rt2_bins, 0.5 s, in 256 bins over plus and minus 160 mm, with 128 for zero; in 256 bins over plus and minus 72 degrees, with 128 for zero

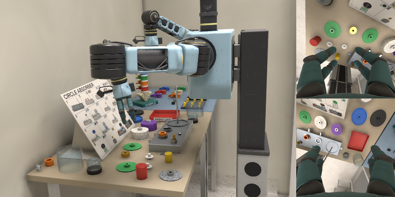R 363 -299 322, 1 0 -100, 34 -94 0, 112, tips 19 -66 131, 19 66 131, -19 66 131, -19 -66 131. L 338 132 175, -16 -7 -99, 39 -92 0, 42, tips 19 29 131, 19 -29 131, -19 -29 131, -19 29 131. Base. Camera -75 1166 506, 30 -93 -23, -95 -29 -5

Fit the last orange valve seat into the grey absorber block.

0 128 128 128 128 128 128 0 128 128 128 128 128 128 128 128 128 128 128 128 161 152 131 126 132 164 160 128 128 128 128 128 128 128 128 128 128 128 128 128 128 128
